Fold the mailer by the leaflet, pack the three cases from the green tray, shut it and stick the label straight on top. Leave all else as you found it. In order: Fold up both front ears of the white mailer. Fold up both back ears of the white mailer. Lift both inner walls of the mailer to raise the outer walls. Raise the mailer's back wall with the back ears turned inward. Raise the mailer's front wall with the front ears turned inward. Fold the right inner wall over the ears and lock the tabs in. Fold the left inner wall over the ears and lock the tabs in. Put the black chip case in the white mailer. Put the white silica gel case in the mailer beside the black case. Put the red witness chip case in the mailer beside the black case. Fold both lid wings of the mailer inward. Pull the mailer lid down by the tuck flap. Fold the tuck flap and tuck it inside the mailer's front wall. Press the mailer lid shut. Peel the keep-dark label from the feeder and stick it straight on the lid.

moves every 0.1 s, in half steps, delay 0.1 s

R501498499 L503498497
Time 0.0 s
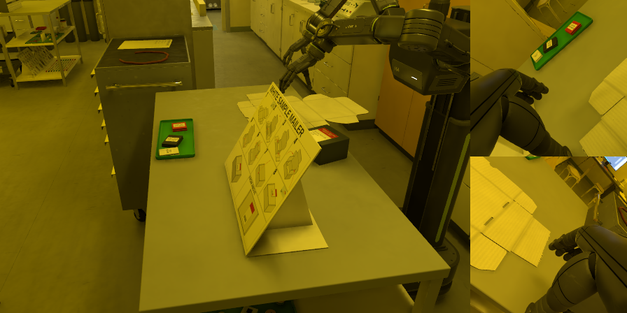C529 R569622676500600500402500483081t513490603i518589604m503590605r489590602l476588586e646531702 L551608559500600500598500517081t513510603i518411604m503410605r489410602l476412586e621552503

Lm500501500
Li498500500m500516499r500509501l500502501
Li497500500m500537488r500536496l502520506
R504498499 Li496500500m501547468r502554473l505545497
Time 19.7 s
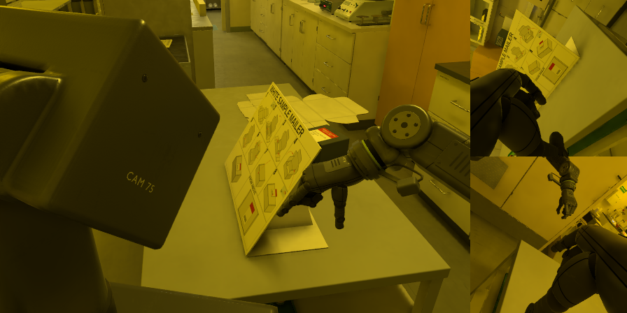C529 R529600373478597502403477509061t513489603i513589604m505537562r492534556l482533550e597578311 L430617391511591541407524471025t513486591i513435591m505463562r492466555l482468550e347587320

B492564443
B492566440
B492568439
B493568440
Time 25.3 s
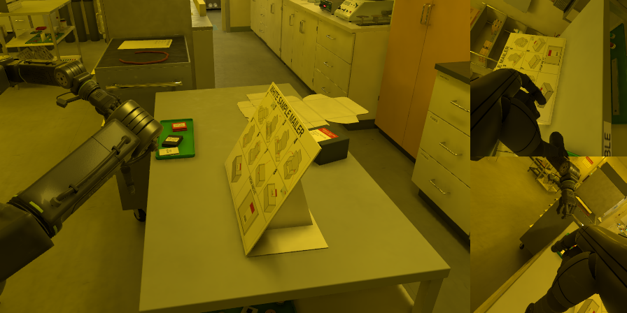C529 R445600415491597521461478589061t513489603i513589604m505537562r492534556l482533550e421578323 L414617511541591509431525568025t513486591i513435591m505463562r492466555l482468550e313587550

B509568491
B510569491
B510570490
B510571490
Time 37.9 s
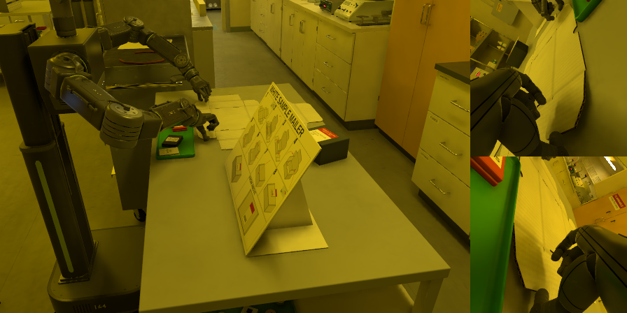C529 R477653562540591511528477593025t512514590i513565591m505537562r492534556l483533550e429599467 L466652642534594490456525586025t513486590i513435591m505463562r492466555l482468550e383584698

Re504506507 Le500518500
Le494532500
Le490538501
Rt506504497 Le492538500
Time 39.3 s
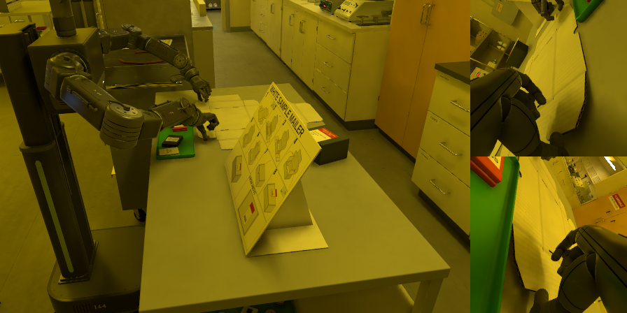C529 R477652562541591511528477593025t512513591i513565591m505537562r492534556l483533550e428599468 L466651642534594491455525586025t514487590i513435591m505463562r492466555l482468550e380592698

R493452537503498500500 L500454467502492496500
R492454546503500500500e529484528 L504456458503490494500t505495497
R493460554501502501500e533492535 L506464451503488497500
R494470561501508504500e537500542 L510472444501486499500
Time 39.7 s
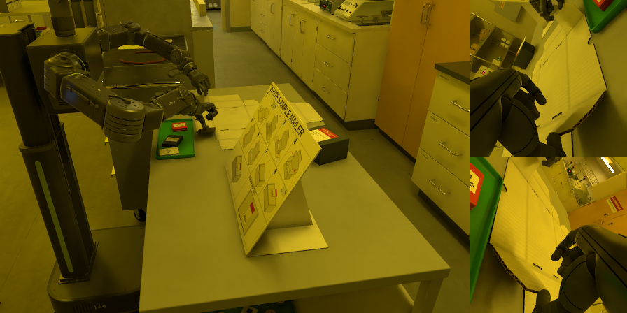C529 R476643566541591511528476593024t510514589i513565591m505537562r492534556l483533550e431596469 L466642638537593495452524584023t511485589i513435591m505463562r492466555l482468550e380588699

R497482566501514507500 L513482438501480501500
R497492569501520510500t507499500 L515492437501476504500t507502500
R495504571500524511500t505496501 L515500434501472507500t506504501
R497516569500526514500t504494502 L515512434500468508500t504506502
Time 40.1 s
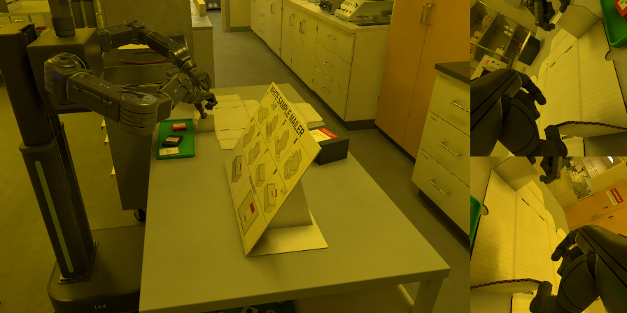C529 R475638578537593508536478591018t514520587i513565591m505537562r492534556l483533550e438595478 L468638628535594500442521579018t514480587i513435591m505463562r492466555l482468550e386587697

R495528565501526513500t502493502 L515524434498466507500t503507502
R494532558501526513500t501495501 L512530439497468508500t500505501
R493544548501528513500t500496501 L508542451495470510500t500504501
R496552534501526513500e511534555 L507552463497474511500
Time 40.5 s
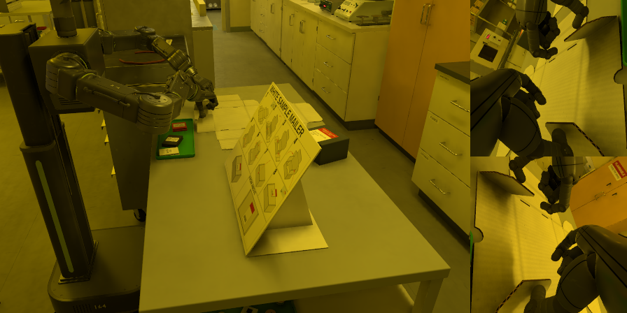C529 R475644589529596502552482584025t517514590i513565591m505537562r492534556l483533550e444601491 L471643617529596506427518566024t517486590i513435591m505463562r492466555l482468550e397592691

R499558523500524511500t500498500e504532543 L505558476497476511500
R500548511500518508500 L503548486497482508500
R498528504501510504500 L500528494
R497492491501498499500 L496492507500502497500
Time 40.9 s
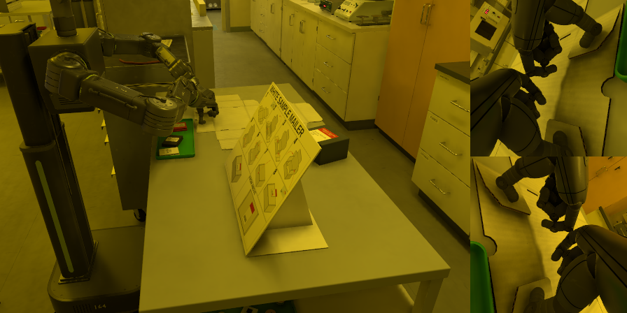C529 R475652593523597498564486576026t517512590i513565591m505537562r492534556l483533550e445607500 L472652613521597507418514555026t517488590i513435591m505463562r492466555l482468550e403599686

R499456473500482489500 L492452524503518492500
R501428449500472483500 L489426549505528485500
R501418425499468482500 L482418569505532482500
R509426417500468483500t498500500 L486428582505530482500t498499500
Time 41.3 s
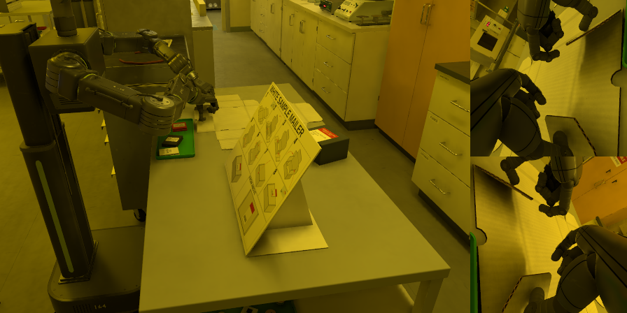C529 R475645587528596501555483582026t517512590i513565591m505537562r492534556l483533550e445604494 L471645619527596506425517564026t517488590i513435591m505463562r492466555l482468550e399595689

R526434417499472484500t497501500 L503436585505528485500t497499500
R557450432500478489500t497501500e473446440 L536452579503522489500t497499500
R589472452500484492500t498501500e490456471 L574470567500516492500t498499500
R613488468500490494500 L602488558500510494500e546482482
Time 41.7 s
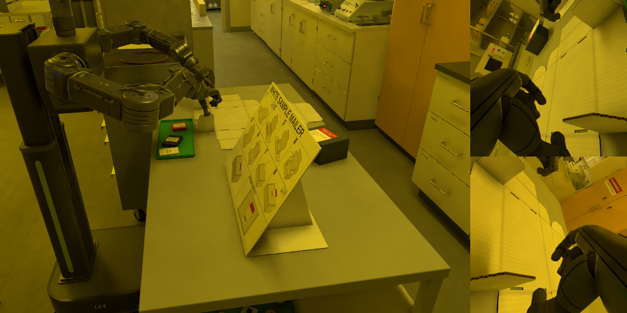C529 R482634574536593506539479590026t514513590i513565591m505537562r492534556l483533550e439594479 L473634633536593503438521575025t514487590i513435591m505463562r492466555l482468550e387587696

R625496475502492496500 L614496554500508494500
R627496477502492496500 L617498554502508493500
R625496478502492493500 L614498554502508493500
R622500478502492493500 L613502553502508493500
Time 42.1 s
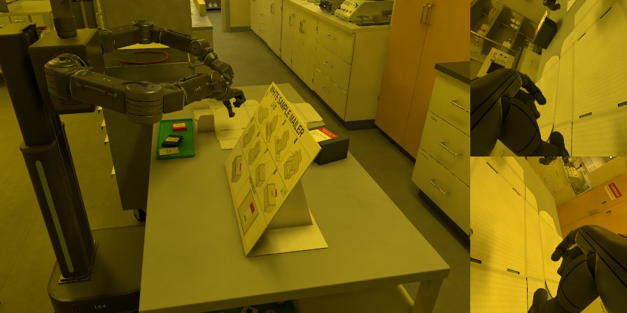C529 R504634570537592509533478592025t514513590i513565591m505537562r492534556l483533550e441589481 L494634643539592501443523579025t514487590i513435591m505463562r492466555l482468550e396586692

R622506478502492493500 L612506551500508494500
R601526482 L592528542502506496500
R567558486502496496500 L560560526
R531564492 L528568512
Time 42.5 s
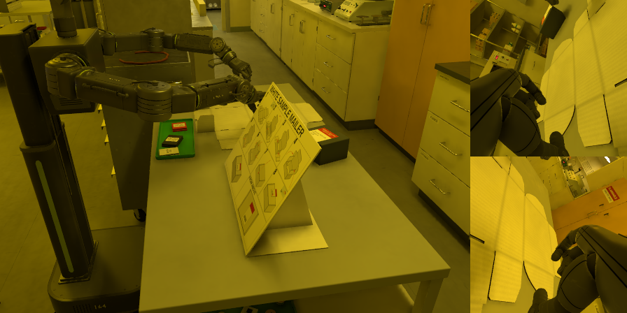C529 R524637567540591511528476593025t514513590i513565591m505537562r492534556l483533550e445592490 L512636652541591499448524582025t514487590i513435591m505463562r492466555l482468550e409593683

R509544497 L506546503501500499500
R499518499
L496504498
hold
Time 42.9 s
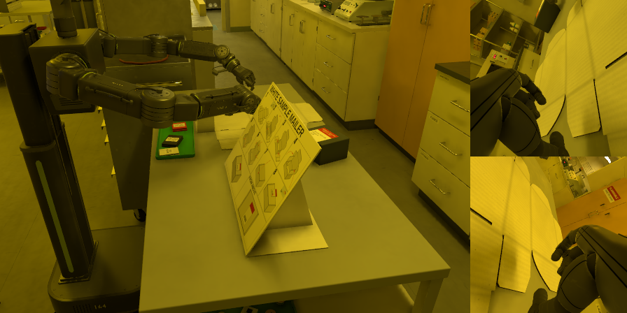C529 R527644566541591512528475593025t514513590i513565591m505537562r492534556l483533550e446598494 L515644653542591500448524582025t514487590i513435591m505463562r492466555l482468550e413599678

hold
R499532501 L500532500e508514482
R498560504 L500560500e508528473
R497566503 L499566499
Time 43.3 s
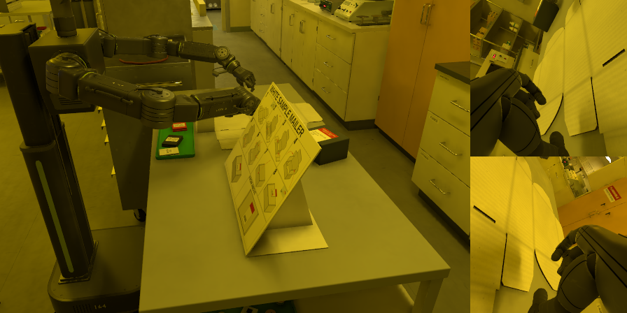C529 R527647567541591512528476593025t514513590i513565591m505537562r492534556l483533550e446599495 L515647653542591500448524582025t514487590i513435591m505463562r492466555l482468550e413599678

R497550503 L497550497
R495526510 L499526487
R494510520 L498508477
R494506522 L499504476
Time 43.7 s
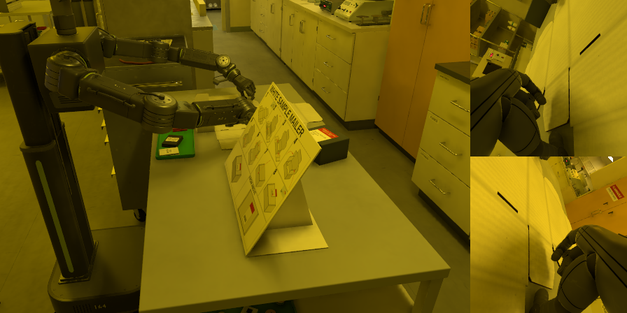C529 R527654568541591512528475593025t512513590i513565591m505537562r492534556l483533550e446603498 L515654652542591500448524582024t512486590i513435591m505463562r492466555l482468550e414604674

R498504518 L502504482
R498504510 L502502490
R497502508t503501500 L503500492
R497494508t504501500 L502492493t503499500
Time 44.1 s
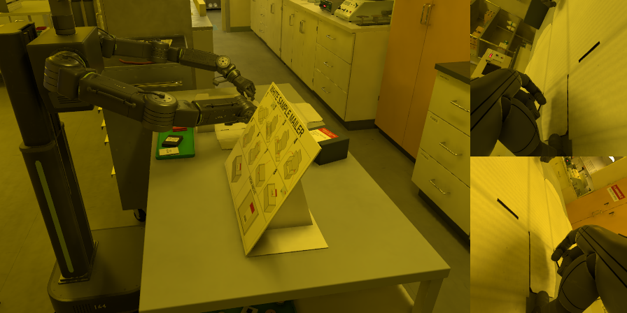C529 R527654570541591511528476593027t511512591i513565591m505537562r492534556l483533550e446603500 L515654650542591500448524582026t511488591i513435591m505463562r492466555l482468550e415604674

R497482508t505502500 L502482490
R495468513 L500468486499500499500t504498500
R494456517 L498454480t504497499
R491448525t505505498 L497448473
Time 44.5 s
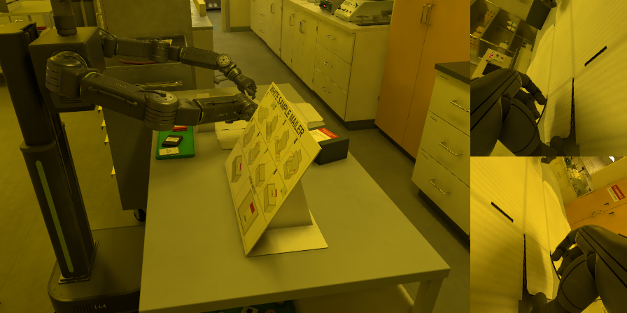C529 R527652570541591511528476593029t512510592i513565591m505537562r492534556l483533550e446602499 L516652649542591500448524582028t511490592i513435591m505463562r492466555l482468550e414603674

R489448535t505506498 L500448465t505495497
R490452545501502501500t506507497e512466522 L504454455499498501500t506494497
R490460553500504503500t507507497e516464532 L507460446497494503500t508494497
R493470562500510506500t509507497 L510472438497490506500t509495498e522460485
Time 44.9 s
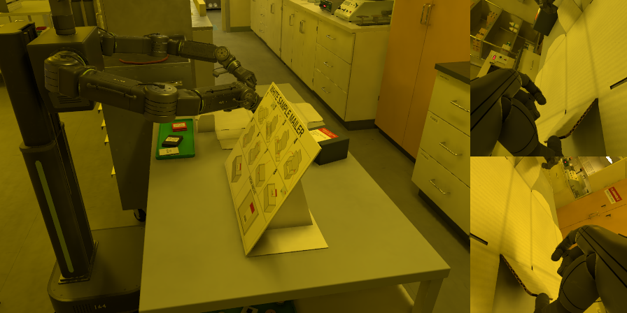C529 R526642575541591511528476593026t509512590i513565591m505537562r492534556l483533550e448597500 L516642644542591501447524582026t509487590i513435591m505463562r492466555l482468550e415598676

R494484569500516508500 L512484434497486508500t509497499e525462479
R495498571500520511500t510501500 L513498430497480511500t510500500
R495508571500524514500t508498501 L513508430497476514500
R494522566500526514500t506495502 L512522431497474514500t507505502
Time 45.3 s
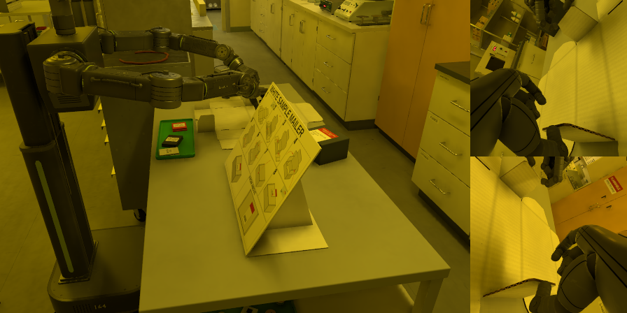C529 R525639586536593507538479590019t517520588i513565591m505537562r492534556l483533550e451590508 L518639633537593503439522576019t516481588i513435591m505463562r492466555l482468550e419591673

R494524563501528513500t501496502 L512524437495474513500t502504501
R491536552501528513500t500496502 L506534445495474513500t501504501
R493548542501528513500t499497501 L506546456495474513500t500503501
R496556528501526513500t498497501 L505554470497474511500t496502501e527506450
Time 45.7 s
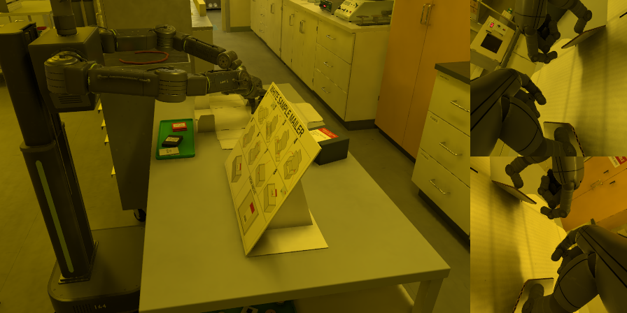C529 R524645597529596502554483583024t519514590i513565591m505537562r492534556l483533550e452591520 L520645623528596506426518565025t520487590i513435591m505463562r492466555l482468550e424587665

R500554517500522511500t496498500 L503554480497478511500t495501501
R498538507t496499500 L502538490498486507500t495500500
R497512500500504500500t496500500 L497512497500496503500t497500500
R498470480499490493500t497500500 L491470517503510494500t498499500
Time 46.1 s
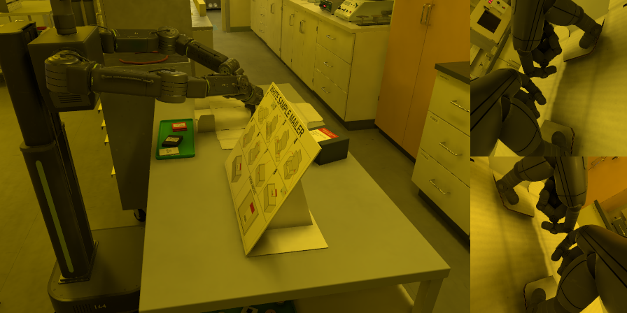C529 R524653600522597499564486576026t515512590i513565591m505537562r492534556l483533550e451595529 L521652620521598507418514555026t515488590i513435591m505463562r492466555l482468550e428589658

R500436459500476486500e510466435 L489434538506524486500t498500500i500499500
R501416431499468482500 L483414566506532480500
R497418412501466480500t501500500 L474418583505534482500t499500500
R489428398500470483500t501501500 L462430594503530483500
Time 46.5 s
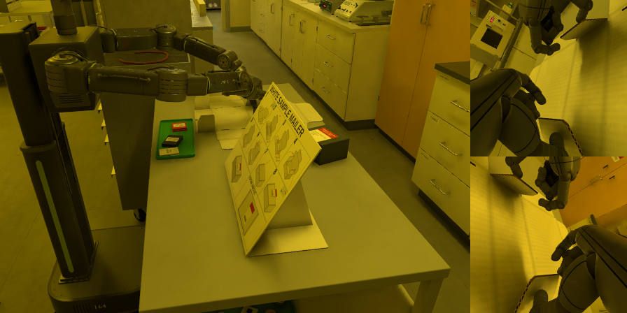C529 R525643592530595502552482584026t513512590i513565591m505537562r492534556l483533550e452590519 L520643628529595506427518566026t513487590i513434591m505463562r492466555l482468550e424587665

R478442392502474487500 L451444596503526486500e437508576
R459462387500480492500 L432464597502520490500e426504578
R443482381502486493500 L415480597502516493500e414508578
R433494379502488496500 L404492596500512494500e406512575
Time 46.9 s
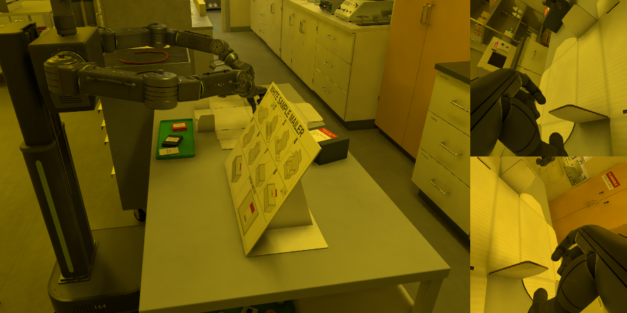C529 R521634574537592507537478590025t514513590i513565591m505537562r492534556l483533550e449587498 L511634644537593503439522576026t513487590i513434591m505463562r492466555l482468550e413587680

R429500378502488496500 L400500598500512494500e402510568
R430506379500488497500 L402504598500510494500e401514558
R434514386500490497500 L408514592499510496500e408516545
R449542414500492497500 L429542570500508497500
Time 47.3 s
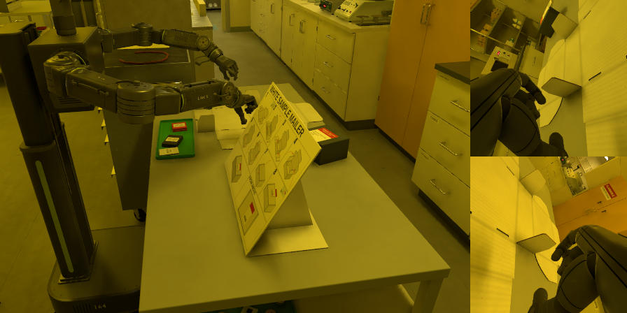C529 R510634553540591510530476592025t514513590i513565591m505537562r492534556l483533550e437587476 L494634661541591501445524580026t513487590i513434591m505463562r492466555l482468550e395589693

R468566445 L453566544
R485558473 L478560521
R495532489
hold
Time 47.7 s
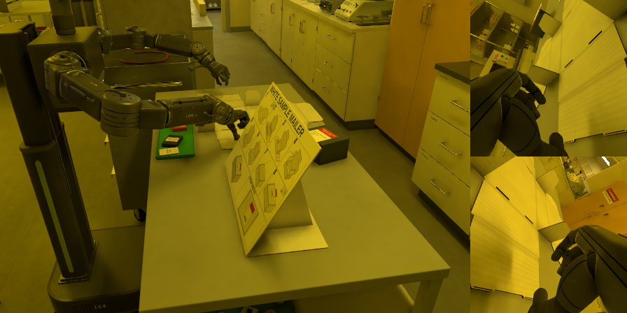C529 R505643544541591511528476593025t514513590i513565591m505537562r492534556l483533550e430591467 L487644669542591500447525581026t513487590i513434591m505463562r492466555l482468550e386593696

hold
hold
L497498500
hold
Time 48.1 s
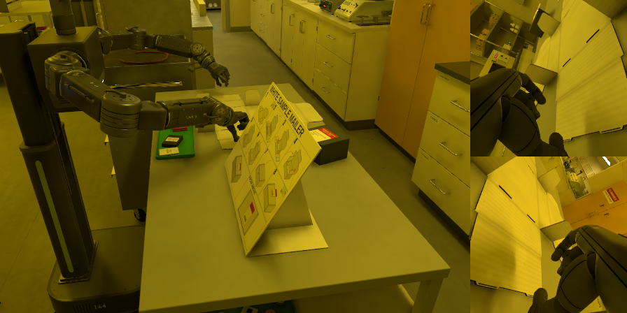C529 R504644543541591511528476593025t514513590i513565591m505537562r492534556l483533550e429591467 L487644669542591500447524581026t513487590i513434591m505463562r492466555l482468550e386594696

R499516501 L499516499
R500546503 L499546501
R500564503 L499562501
R499558501 L499558501
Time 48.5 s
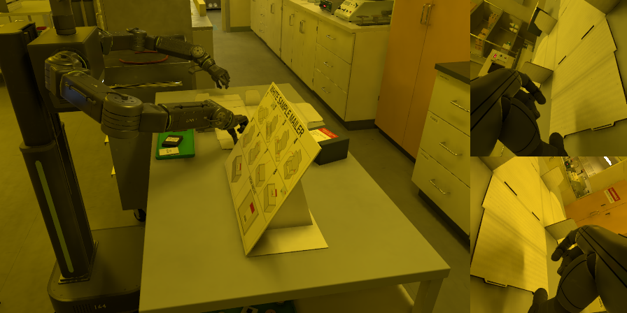C529 R505649543541591511528476593025t514513590i513565591m505537562r492534556l483533550e430593467 L487649669542591500447525581026t513487590i513434591m505463562r492466555l482468550e386595696

R497536506e508512512 L499538493
R495516515e512500513 L499516482
R495504521 L499504476t501500500
R497504520 L501504480500502500500
